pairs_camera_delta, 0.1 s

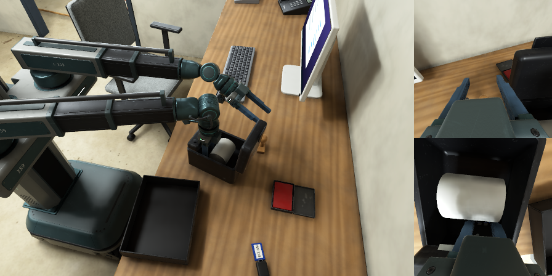R 5 59 1000, 0 63 78, -49 68 -55, 32. L 196 -76 939, 78 62 7, -50 68 -55, 58. Camera 864, -1 -63 -78

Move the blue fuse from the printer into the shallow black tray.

R: position x=+0 y=+0 z=+0 rotation rx=+0.1 ry=+0.3 rz=-0.3 grip=-4 | L: position x=+0 y=+0 z=+0
